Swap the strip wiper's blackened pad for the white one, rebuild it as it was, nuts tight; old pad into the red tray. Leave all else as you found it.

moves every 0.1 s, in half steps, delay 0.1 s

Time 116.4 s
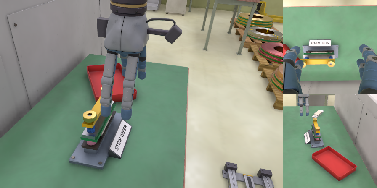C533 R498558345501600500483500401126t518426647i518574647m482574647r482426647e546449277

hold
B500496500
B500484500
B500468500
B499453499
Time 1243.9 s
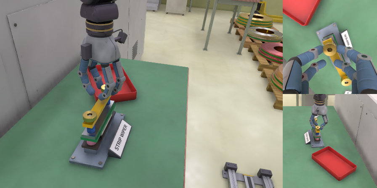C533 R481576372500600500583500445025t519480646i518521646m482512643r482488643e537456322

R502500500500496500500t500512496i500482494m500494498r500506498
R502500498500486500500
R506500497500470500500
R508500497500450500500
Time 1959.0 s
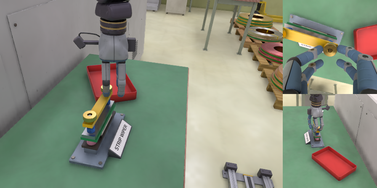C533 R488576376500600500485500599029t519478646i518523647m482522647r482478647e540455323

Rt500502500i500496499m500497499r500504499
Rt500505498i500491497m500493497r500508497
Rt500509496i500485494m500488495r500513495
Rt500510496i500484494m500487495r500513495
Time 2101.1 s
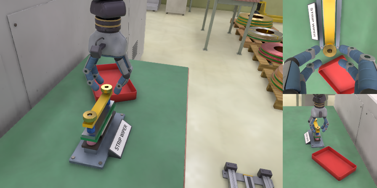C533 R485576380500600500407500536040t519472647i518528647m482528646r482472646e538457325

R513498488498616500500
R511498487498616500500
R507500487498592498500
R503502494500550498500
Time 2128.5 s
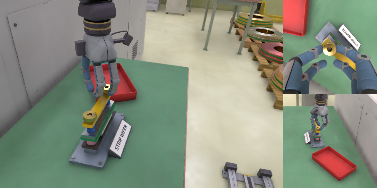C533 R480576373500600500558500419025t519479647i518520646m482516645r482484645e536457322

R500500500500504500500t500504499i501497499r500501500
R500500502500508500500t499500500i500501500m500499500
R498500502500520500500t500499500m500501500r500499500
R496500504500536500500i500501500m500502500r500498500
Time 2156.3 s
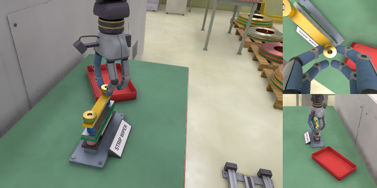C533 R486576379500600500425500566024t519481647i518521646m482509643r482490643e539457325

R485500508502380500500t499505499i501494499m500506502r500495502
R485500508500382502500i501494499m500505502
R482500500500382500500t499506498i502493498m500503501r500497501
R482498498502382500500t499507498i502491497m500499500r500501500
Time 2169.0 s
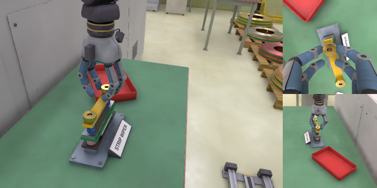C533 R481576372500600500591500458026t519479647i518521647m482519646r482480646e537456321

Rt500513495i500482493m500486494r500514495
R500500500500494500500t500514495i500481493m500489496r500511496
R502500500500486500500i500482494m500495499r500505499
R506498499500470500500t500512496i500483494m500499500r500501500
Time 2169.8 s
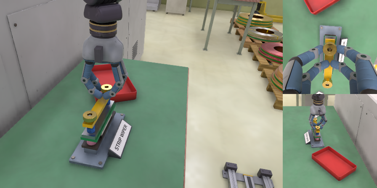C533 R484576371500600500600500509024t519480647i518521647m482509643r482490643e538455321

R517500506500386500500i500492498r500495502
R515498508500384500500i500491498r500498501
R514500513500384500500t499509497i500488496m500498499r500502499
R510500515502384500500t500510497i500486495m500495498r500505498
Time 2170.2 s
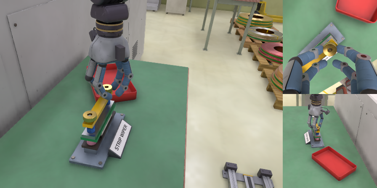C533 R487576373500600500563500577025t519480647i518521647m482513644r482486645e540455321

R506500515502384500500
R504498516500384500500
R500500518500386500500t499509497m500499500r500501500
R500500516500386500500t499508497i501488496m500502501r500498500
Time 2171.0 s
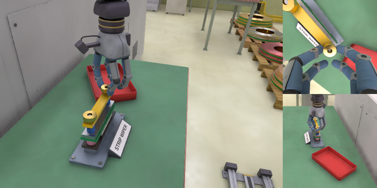C533 R486576379500600500427500568025t519480647i518521647m482512644r482487644e539456324

R485498508502384502500i501492498
R483500506502384500500t499506498i501492498m500501500
R482500500502384500500t499508498i501489497m500498499r500502499
R482500498500384500500t499510497i501487496m500495498r500505498
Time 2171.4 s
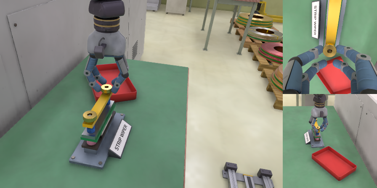C533 R483576380500600500401500484025t519480647i518520647m482514645r482485645e537458326

R483500492500386500500t500511496i501486495m500494498r500506498
R485500490502386502500i501486496m500496499r500504499
R485500490502384502500t499510497i501489497m500499500r500501500
R490500485500384500500t499508497i501491497m500503501r500497501
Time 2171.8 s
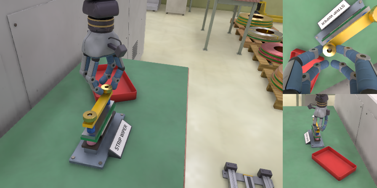C533 R480576378500600500442500418024t519480647i518520647m482509643r482491643e536458325

R492500485500384500500t499507498i501493498m500504502r500495502
R496500482500384500500t499506498i502494498m500506502r500494502
R500500482502384502500i502494498
R500500482502396502500i502493498
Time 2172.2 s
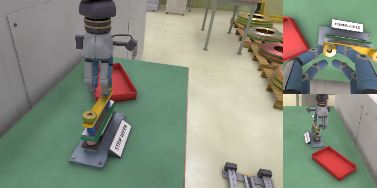C533 R479576376500600500509500400025t519480647i518520647m482513645r482486645e535458324

R505498487500418500500t500508497i502491497m500499499r500501499
R503500492500446500500t500511497i502487496m500495498r500505498
R504500496500474500500t500512496i502485495m500492497r500508497
Rt499513495i502483494m500492497r500508497
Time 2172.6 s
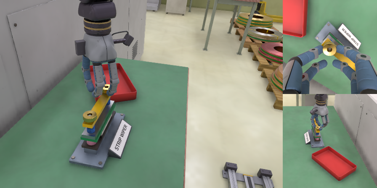C533 R480576373500600500558500418024t519480647i518520647m482511643r482488644e536457322

R500500500t499512496i502485495m500495499r500504499
Rt499511496i502488496m500500501r500499500
R500500500500504500500t500505498i501494498m500501500r500499500
R500500500500508500500t501500500i500499500
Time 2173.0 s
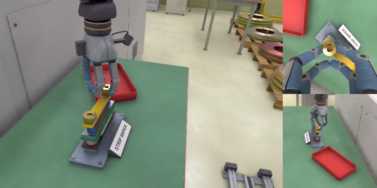C533 R480576373500600500557500418024t519479647i518520647m482507643r482491643e536457322

R498500502500520500500t500499500i500501500m500501500
R496500504500534500500m500502500r500499500
R497500508500558500500t500499500i500501500r500498501
R497500512500586500500m500503500r500497500
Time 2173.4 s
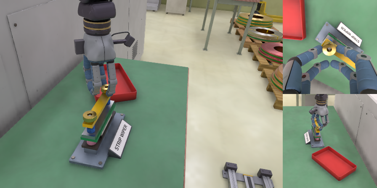C533 R479576374500600500536500407028t519477647i518521647m482509643r482491642e536457323

R500500516498604500500t500496500i500505500m500506501r500494501
R500500518498612500500t500493499i500507499m500514502r500487502
R504500518498612500500m500515503r500486503
R508500515500612498500t500498500m500513503r500488503
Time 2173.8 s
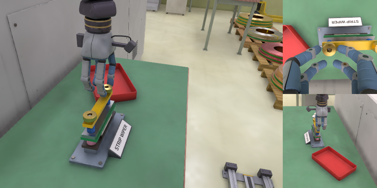C533 R479576377500600500462500407040t519471647i518527646m482520644r482480644e535458325

R512500513500612498500r500492502
R511500511500612500500m500504501
R513500509498612500500
R515500506498612500500
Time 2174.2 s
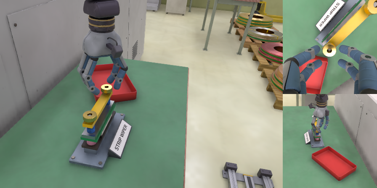C533 R481576380500600500412500452041t519472647i518528646m482527646r482473646e536458325

R517502504498612500500
R518500500500612500500
R518500496500612500500
R515500492500612500500
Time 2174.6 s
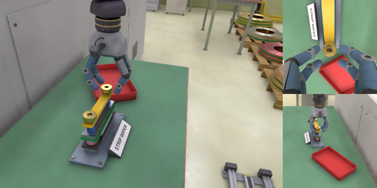C533 R485576380500600500407500538041t519472647i518528646m482527646r482472646e538457325

R513500490498612500500
R511500489498612500500
R509500489500590500500
R503500492500548498500
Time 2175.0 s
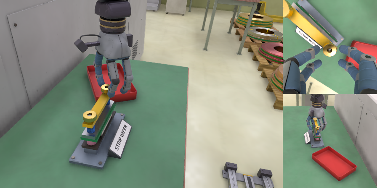C533 R487576378500600500457500590041t519472647i518528646m482527646r482472646e540456324

R500500498
hold
hold
Rt499505499i500497500m500497500r500503500
Rt499506499i500494500m500496500r500506500
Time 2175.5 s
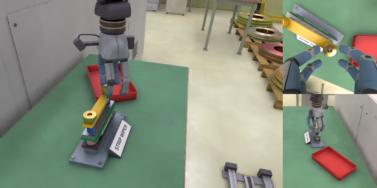C533 R487576377500600500463500593041t519472647i518528646m482527646r482472646e540456324

Ri500491500m500496500r500504500
Rt500505500i500496500m500496500r500504500
Rt500504500i500496500m500496500r500504500
Rt500504500i500501500m500496500r500504500
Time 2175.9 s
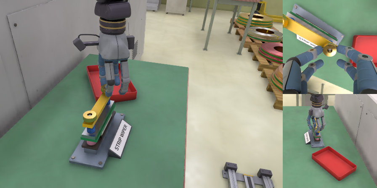C533 R487576378500600500463500593029t518478646i518522646m482523646r482477646e540456324

Rt501500500i500499500m500499500r500501500
Rt500504498i500493498m500495498r500505498
R500500500t500508497i500486496m500490496r500510496
Rt500512496i500482494m500485495r500515495
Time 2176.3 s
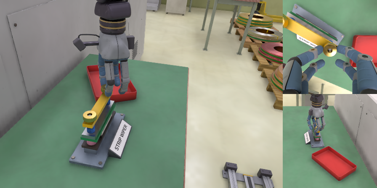C533 R487576377500600500462500593026t518479646i518522646m482519645r482482645e540456324

R500500500500496500500i500484494m500489496r500511496
R500500502500486500500t500512496i500483494m500493498r500507498
R498500504500468500500
R497500506500448500500
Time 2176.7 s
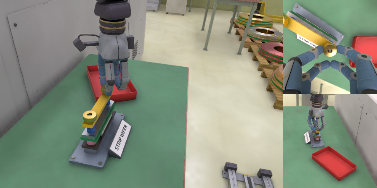C533 R487576378500600500457500590024t519480646i518521646m482507642r482493642e539456324

R493500509500426502500
R489498509500404502500
R485498510502390500500
R485498508502384500500
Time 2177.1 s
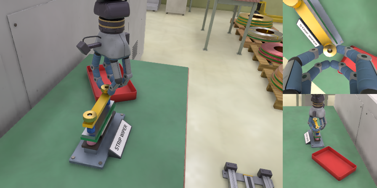C533 R485576379500600500415500553023t519481646i518520646m482507642r482493642e538457325

R485498508502384500500
R485500506502384500500i501486495m500499500r500501500
R482500500502384500500
R481500496500384502500t499510496i501486495m500499500r500501500
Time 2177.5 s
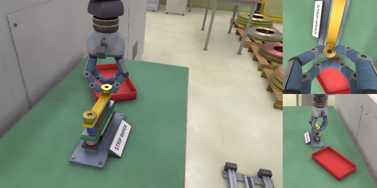C533 R482576380500600500403500476024t519480646i518520646m482507642r482493642e536458326

R485500490500382502500t499510497i501485495r500501500
R485498490502382502500i501487496m500499500r500500499
R490500485502384500500t499511496i502486495r500501499
R492500485502384500500i502487496
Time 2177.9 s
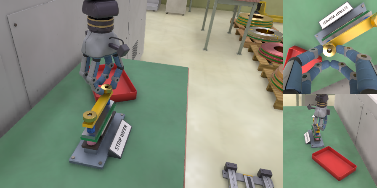C533 R480576378500600500451500413024t520479647i518519646m482507642r482493642e535458325

R496500482500384500500t499511496i502488496m500501500r500500501
R500498482500384500500i502487496
R498498484500394502500i502487496
R503500488500414500500i502487496
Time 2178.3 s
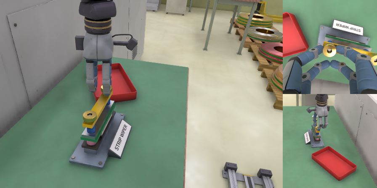C533 R479576375500600500528500404024t519480646i518520646m482508642r482492643e536457323

R505500491500444500500i502487496
Rt499509497i503489496m500502501r500498500
Ri503488496m500501500r500499500
R500500500500500500500t499510497i503488496
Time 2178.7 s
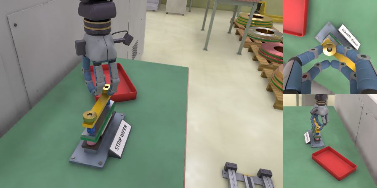C533 R480576373500600500558500418024t519480646i518520646m482508643r482492643e536457322

Ri503487495m500499499r500501499
R500500500500502500500t500505499i501493498m500499500r500501500
R500500500500508500500t501500500i500499500m500500501r500500501
R498500502500520500500t500499500i500501500m500501501r500499501
R496500504500534500500i500501500m500502500r500498500
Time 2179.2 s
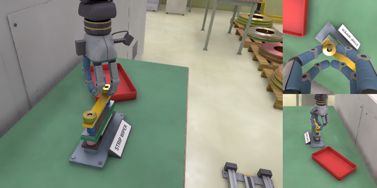C533 R480576373500600500554500416026t519478647i518520647m482509643r482492643e536457322

R497500508500560500500t500500499i500501500m500502500r500498500
R497500512500588500500t500499500i500501500m500503500r500497500
R498500516498608500500t500496500i500505500m500506501r500494501
R500502518498614500500t500492500i500507500m500513502r500486502
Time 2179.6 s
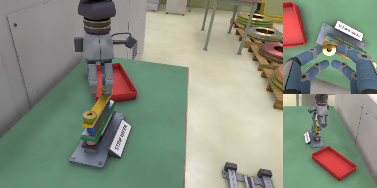C533 R479576375500600500510500400029t519477647i518522647m482511643r482489643e535458324

R504502518498616500500i500505500m500514503r500486503
R508500515500616500500t500497500i500503500m500512503r500488503
R512500515500616500500t499501500
R514500513498616498500r500496501
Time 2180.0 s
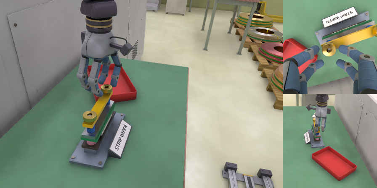C533 R480576379500600500434500425042t519470647i518528647m482525646r482475646e536458325

R515500508498616498500m500502500r500498500
R517500504500616500500t500501500
R518500500500616500500
R518500498498616500500r500499500
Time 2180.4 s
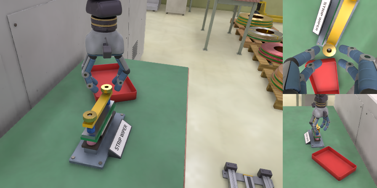C533 R483576380500600500401500486040t518471647i518528647m482528647r482473647e537458326

R516500496498616500500
R515500492500616500500
R513500488500616500500
R510500485500616500500
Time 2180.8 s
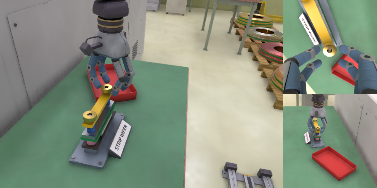C533 R486576379500600500422500562040t518472647i518528647m482528647r482472647e539457325

R508502483498616500500
R504500483498616500500
R500500484498616500500
R498500482498616498500
